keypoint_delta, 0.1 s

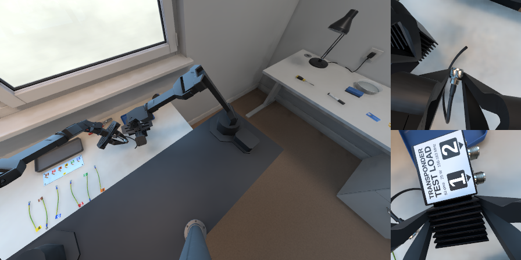R -323 655 405, -20 95 24, 91 9 40, 60. L -403 660 345, 46 89 9, -49 34 -80, 19. Camera 752, 0 85 53, 100 0 0

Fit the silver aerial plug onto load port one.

R497469500504498506492507470 L488467483520490508503497496
